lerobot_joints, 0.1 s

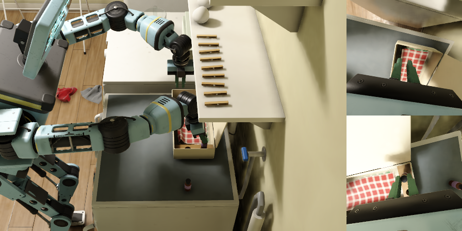R joints 120 5 -105 47 -90 68 -135, 713 -73 101, 34 0 -94, -1 -100 0, 17. L joints 126 27 -107 67 -76 83 -53, 627 209 127, 1 0 -100, 100 -1 1, 15. Torso joints 425. Base. Camera 539 -1135 1359, 3 68 -73, 100 -3 2
{"right_j1.pos": 119.8, "right_j2.pos": 4.6, "right_j3.pos": -105.4, "right_j4.pos": 47.0, "right_j5.pos": -89.9, "right_j6.pos": 68.2, "right_j7.pos": -135.3, "right_grip.pos": 16, "left_j1.pos": 126.3, "left_j2.pos": 26.5, "left_j3.pos": -106.7, "left_j4.pos": 66.7, "left_j5.pos": -76.2, "left_j6.pos": 83.0, "left_j7.pos": -52.6, "left_grip.pos": 13, "t1.pos": 425.1, "forward.pos": 0.0, "left.pos": 0.0, "turn_left.pos": 0.0}

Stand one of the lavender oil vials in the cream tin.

{"right_j1.pos": 119.0, "right_j2.pos": 4.5, "right_j3.pos": -105.7, "right_j4.pos": 46.9, "right_j5.pos": -90.3, "right_j6.pos": 67.4, "right_j7.pos": -135.0, "right_grip.pos": 8, "left_j1.pos": 126.3, "left_j2.pos": 26.5, "left_j3.pos": -106.7, "left_j4.pos": 66.7, "left_j5.pos": -76.2, "left_j6.pos": 83.0, "left_j7.pos": -52.6, "left_grip.pos": 13, "t1.pos": 425.1, "forward.pos": 0.0, "left.pos": 0.0, "turn_left.pos": 0.0}
